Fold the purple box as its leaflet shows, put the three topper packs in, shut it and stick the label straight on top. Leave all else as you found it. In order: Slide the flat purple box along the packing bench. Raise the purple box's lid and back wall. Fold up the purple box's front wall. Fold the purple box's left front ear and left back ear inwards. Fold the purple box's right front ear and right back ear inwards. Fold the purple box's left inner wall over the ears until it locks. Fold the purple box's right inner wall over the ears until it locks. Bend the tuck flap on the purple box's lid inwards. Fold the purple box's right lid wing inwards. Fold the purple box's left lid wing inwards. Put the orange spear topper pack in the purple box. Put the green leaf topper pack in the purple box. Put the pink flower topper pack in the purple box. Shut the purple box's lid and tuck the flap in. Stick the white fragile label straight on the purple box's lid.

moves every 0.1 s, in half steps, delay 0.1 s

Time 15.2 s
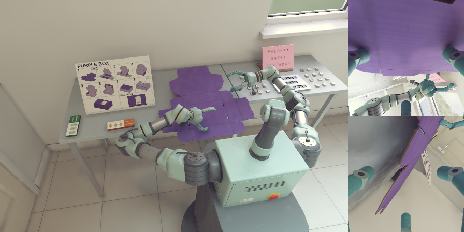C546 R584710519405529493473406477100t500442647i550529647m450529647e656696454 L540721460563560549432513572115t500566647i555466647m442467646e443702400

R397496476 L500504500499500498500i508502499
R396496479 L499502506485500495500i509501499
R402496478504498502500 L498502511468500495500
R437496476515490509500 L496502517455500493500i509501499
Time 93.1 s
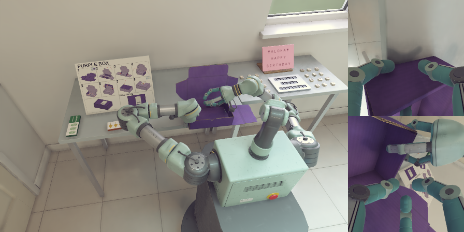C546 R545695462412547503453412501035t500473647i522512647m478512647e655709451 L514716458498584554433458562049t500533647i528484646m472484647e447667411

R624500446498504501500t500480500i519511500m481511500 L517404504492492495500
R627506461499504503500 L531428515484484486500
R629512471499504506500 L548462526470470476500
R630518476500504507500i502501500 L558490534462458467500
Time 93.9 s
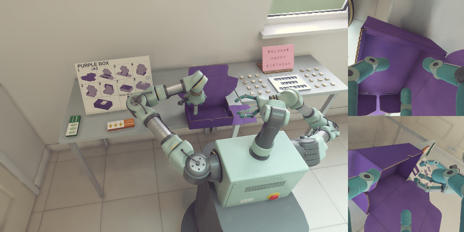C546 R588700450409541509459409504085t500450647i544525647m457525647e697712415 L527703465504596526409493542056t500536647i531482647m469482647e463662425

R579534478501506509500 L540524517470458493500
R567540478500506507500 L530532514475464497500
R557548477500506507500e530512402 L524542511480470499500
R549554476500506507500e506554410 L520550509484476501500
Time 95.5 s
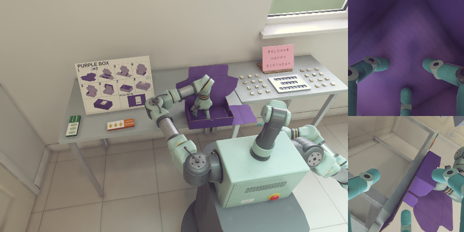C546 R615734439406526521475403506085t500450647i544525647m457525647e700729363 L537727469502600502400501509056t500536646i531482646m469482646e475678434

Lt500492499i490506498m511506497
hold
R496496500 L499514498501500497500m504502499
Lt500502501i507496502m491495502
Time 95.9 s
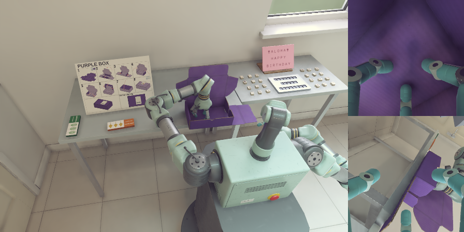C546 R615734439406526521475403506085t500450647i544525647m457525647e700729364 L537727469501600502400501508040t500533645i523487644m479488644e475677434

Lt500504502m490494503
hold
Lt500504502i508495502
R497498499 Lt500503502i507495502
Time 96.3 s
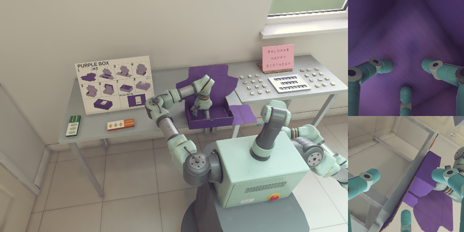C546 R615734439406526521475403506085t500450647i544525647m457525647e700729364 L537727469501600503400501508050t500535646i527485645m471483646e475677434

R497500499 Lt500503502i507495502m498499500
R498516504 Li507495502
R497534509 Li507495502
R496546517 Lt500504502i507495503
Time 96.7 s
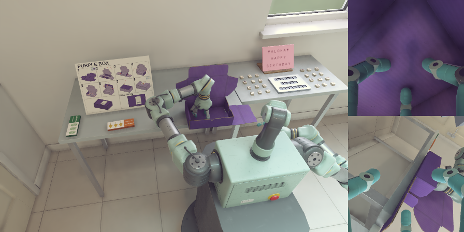C546 R614736439406526521475403506085t500450647i544525647m457525647e700730364 L537727469501600502400501508054t500535646i530483645m469482646e475677434

R494544523
R493528538 Lt500504502i507495503
R491508549
R493466545500498496500
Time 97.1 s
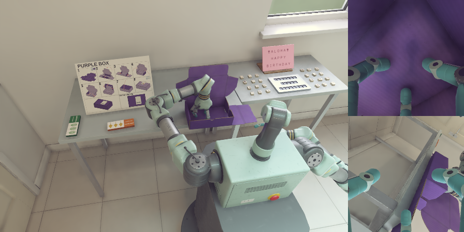C546 R614742445406525521475403506085t500450647i544525647m457525647e698733369 L537727469501600502400501508055t500535647i530483646m468482646e475677434

R493430533499494491500e522466567 Li508494502
R494402520507488481500e534436578
R489398516518480472500
R485412514533472467500 Lt500505501
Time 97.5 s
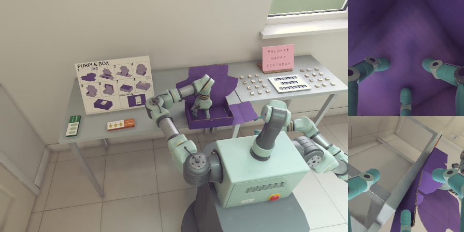C546 R612727450408535516464407498084t500450647i544525647m457525647e702725381 L537727469501600502400501508056t500535647i532482646m468482646e475677434

R482428516545464466500
R475444521554458472500
R471454528557454477500
R463464536558452484500
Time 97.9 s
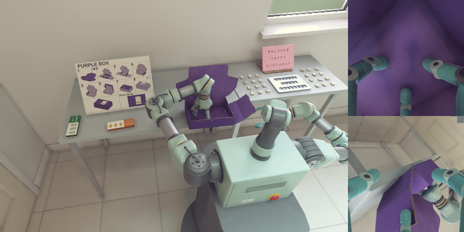C546 R609719453411546508454417467084t500450647i544525647m457524647e704714398 L537727469502600502400502508057t500536647i533482646m468482646e475677434

R458468542559452488500m499502500
R449472550559452492500 Li504496502
R439474554557452496500m498502500 Li503496503
R423480554552454500500
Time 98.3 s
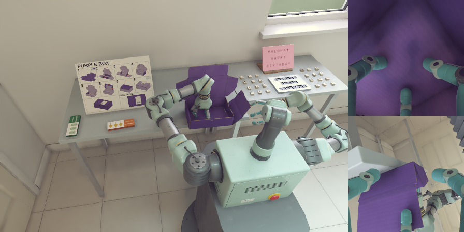C546 R602715461413550499465438430084t500450647i544525647m458525647e696715415 L537727469502600502400502508058t500536647i534481647m468482646e475677434

R410486549543458501500
R399496539533466503500m497501500 Li502496502
R396500527522476500500 Li501496502
R411496513513486491500 Li501497502
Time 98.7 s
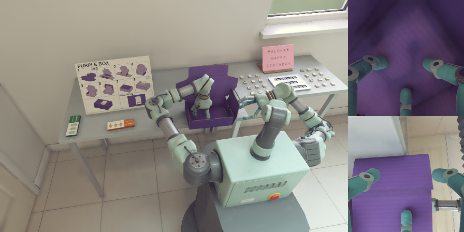C546 R586714468414550490484455412085t500450647i544525647m456526646e681717431 L537727469502600501400502508058t500536647i534481647m468482646e475677434

R429490501510494479500 Lt500503502i500497502
R455488496512500466500
R470494493513502458500 Lt500503501i499497501
R482498495515504452500
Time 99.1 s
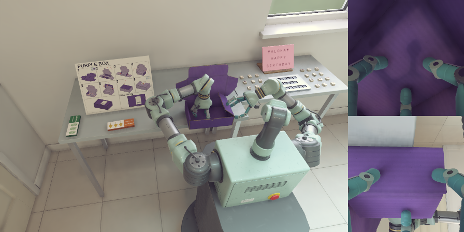C546 R577713468423563492480463409085t500450647i544525647m456526646e674711440 L537727469502600501400502509058t500536647i533481647m468482646e475677434

R487502494516504451500
R488504493518504450500m499500501 Lt500503501i498498501
R487506494519504452500
R487506494522504453500 Li497498501
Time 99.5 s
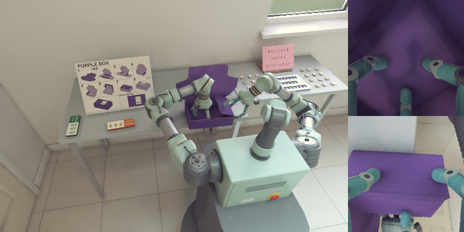C546 R576714468443582500470480407086t500450647i544525647m454526647e668698448 L537727469502600501400502509058t500536647i533481647m468482646e475677434

R488506496519506456500m502499500
R492504495515504469500 Li496499501
hold
Rm502499500
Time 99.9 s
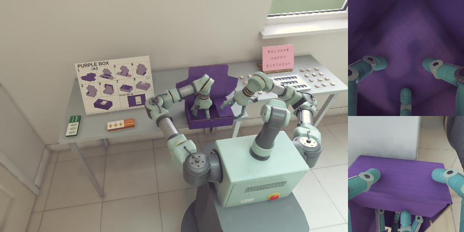C546 R575715467460591510465495406086t500450647i544525647m455525647e662689453 L537727469502600501400502509058t500536647i533481647m468482646e475677434

Li495500500
Rm503499500
R497502499502500496500t500504500i496498500m505498500 Lt500503500
R500506500513504487500t500512500i490494500m511495500 Li494500500
R503512498525506476500i490494500
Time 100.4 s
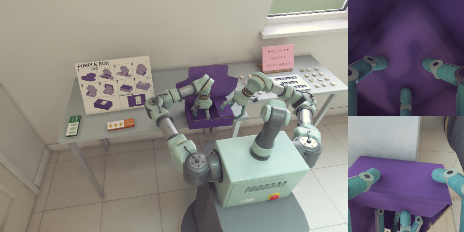C546 R575716468462592512465497407079t500453647i541523647m457525647e661688453 L537727469502600501400502509058t500537646i533481647m468482646e475677434

R504514495537510469500t500512500i489494500m502499500 Li494500500
R503520493544512465500t500508500i490494500m497501500 Lt500502501i494501500
R500522493544516462500t500505498i494497498m508495498 Li493501500
R497526492542518461500e418420524 L497516499
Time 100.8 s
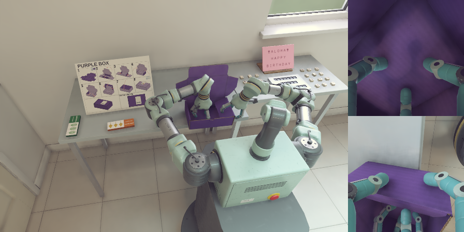C546 R576718467478592532461521410063t500465647i530517647m457524647e655679456 L537727468502600501400502509058t500537646i532481646m468482646e475677434

R496528493538520463500e404412521
R497528495536520467500t500504499i497498499m511494499e400410515 Lt500501501i493502500
R499520498525514476500t500504500m508496500e424436508
Rt500504500i497498500
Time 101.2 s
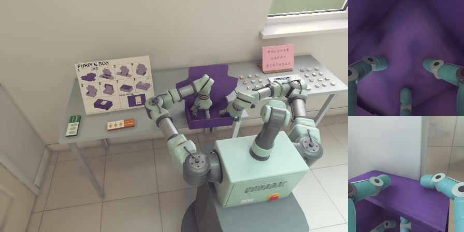C546 R576723467501585553459549423052t500468645i527516645m466519645e639665459 L537727468502600501400502509058t500537646i532481647m468482646e475677434

Rt500503500i497498500m505498500 Li492503500
Rt500503500i496498500m505498500
Rt500503500m505498500 Lt500501502i492504500
Rt500503500i497498500m505497500
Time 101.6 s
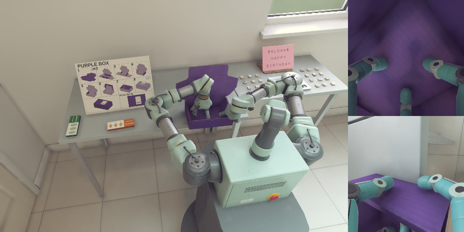C546 R577723467505583556459553425043t500472645i523513645m470517645e638664459 L537727468502600501400502509058t500537646i532481647m468482646e475677434

Rt500503500i497498500m506497499
Rt500503500 Li495503500
Rt500495502i505503502m503499501 Lt500502501i497502500
Li499501500
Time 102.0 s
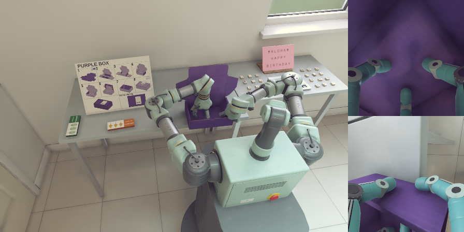C546 R577723467505583556459553425037t500476645i520512645m472516646e638664460 L537727469501600502400501508052t500535647i526483647m468482646e475677434

hold
Rt500504500i497498500m500500501 Li502500500
Ri496498500m499500500 Li503500500
Rt500506500 Li504499500
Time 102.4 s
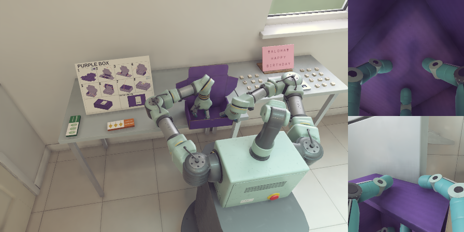C546 R577723467505583556459553425041t500474647i523513646m471516647e638664459 L537727469501600502400501508052t500535647i526484646m468482646e475677434

Rt500505500i496498500 Lt500503501i505499501
Rt500505500i496498500 Li505499501
Rt500505500i496498500m501500500 Li506498501
Rt500505500i496498500
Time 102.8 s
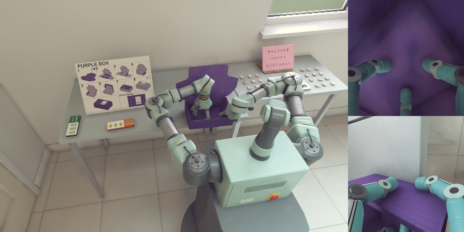C546 R577723467505583556459552425035t500480647i519511646m470517647e638664459 L537727469501600502400501508053t500535646i527484646m468482646e475677434

Rt500505500i496498500 Lt500503501i507497501
Rt500506500i496498500 Li507497501
Rt500506500i496497500 Li507497502
Rt500507499i496497500 Li507497502
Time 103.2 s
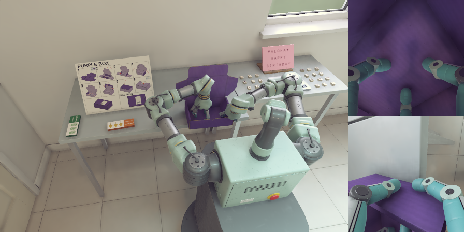C546 R577723467505583556459552425030t500484648i515509647m470517647e638664459 L537727469501600502400501508055t500536646i530483646m468482646e475677434

Rt500508499i500500499 Lt500503501
Rt500508499i501501500 Li507496502
Rt500508499
Rt500509498
Rt500509495i493496497m508495498
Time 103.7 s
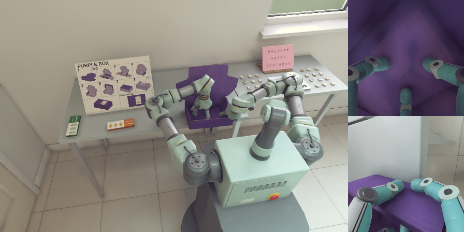C546 R577723467505583556459553425027t500488649i515508647m469518647e638664459 L537727469501600502400501508056t500536646i531483646m468482646e475677434

Rt500519488i481489488m521488491 Lt500503502i506496503
R496500498500500500500t500527482i471484479m532481483
Rt500527481i474486479m532481481 Lt500502502
Rt500525483i478490483
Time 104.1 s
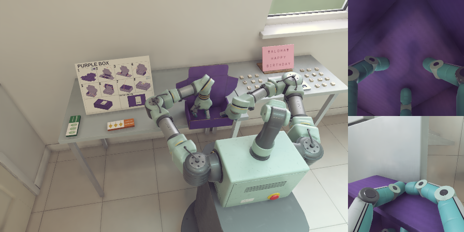C546 R577724467505583555459552426014t500492646i506501641m474516645e638664459 L537727469501600502400501508056t500536647i532483646m468482646e475677434

Rm528483484 Li505495502
Rm521487487 Lt500502501
Rt500524484i479489484m517490490
Li505495502
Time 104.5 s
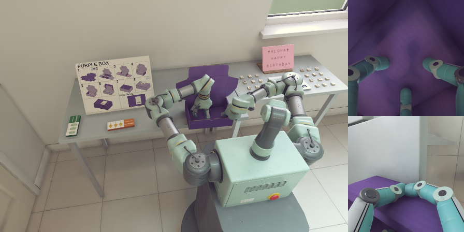C546 R578724467506583555459552426002t500494645i505502641m486508641e638664459 L537727468501600502400501508056t500536647i532483647m468482646e475677434

Li505494502
R496496498498498508500 Lt500502500
R497496499498498516500i478489483e533510495
R499494498498498523500m518489489
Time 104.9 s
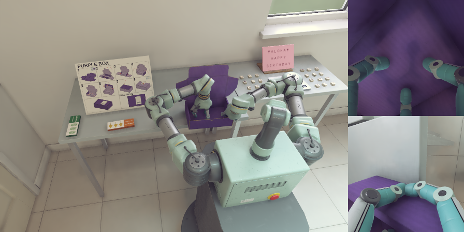C546 R578724467504583555458551425002t500494645i505502641m486509641e640665459 L537727469502600502400501508057t500536647i532483647m468482646e475677434

R499494498498500523500t500525483i478488482m519488488e548510493 Lt500501501i504494502
R498492497498500523500 Lt500501501
R499492498499500520500
Ri477487482m519487486 Li503494502
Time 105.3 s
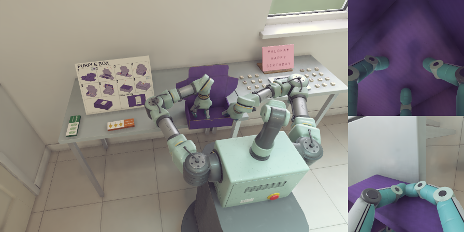C546 R578724467493584554451544425002t500495645i505503641m486510642e647667458 L537727469502600501400502508057t500536647i532482647m468482646e475677434

Rt500525483m519486486
R496492498500498504500 Li503493502
Li502493502
hold
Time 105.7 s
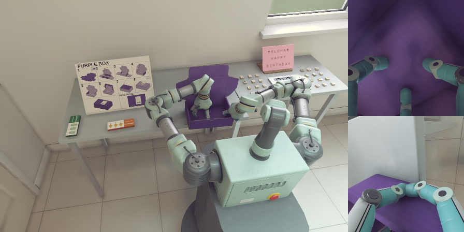C546 R578723467490584553450542424002t500495646i505503642m486510643e649668458 L537727469502600501400502508057t500536647i532482647m468482646e475677434

Rt500524484i478488483m518487487 L499510498t500497500i497498501m503502500
Rt500521487i481489487m514489490 L499474498502502499500t500488500i489505500m510506500
Rt500519489i483491490m512490493 L501432497502504499500
R496494498t500517490i485492492m510491494 L502392499503504498500t500488500i489506500m510506500
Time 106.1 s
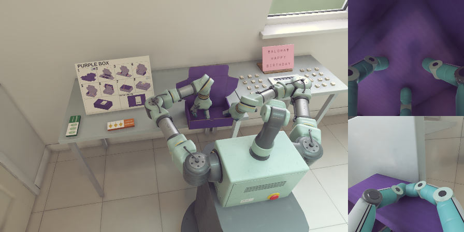C546 R578723467490584554450542424003t500496646i505503642m486511643e649668457 L537726469502600501400502509046t500530647i528483647m473485647e475675434

Rt500512493i492495496m503494497 L505376497506500491500t500489500i489507500m510506500
Rt500511494m503495498 L513398494517490463500t500497499i496503498m504502499
Ri493496497m503495498 L523428492526480430500t500492497i489507495m510506496
Ri493495496 L534454494531474404500t500497500i496502500m504502500
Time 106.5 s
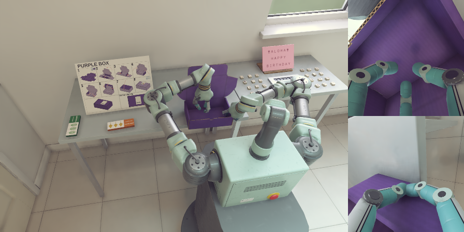C546 R578723467489584554450542424004t500495647i505504643m484511644e649668458 L539707469512599507401512508023t500519646i517490646m483490646e470671431

L547468498527474394500t500495499i494503499m505503499
Rt500511494i493495496 L571482506515476395500t500501502i502499502m499499502
L595498515502482401500t500498499i498501499m502501499
R503500498i493495497 L611508524493488419500t500494497i493504496m508504496
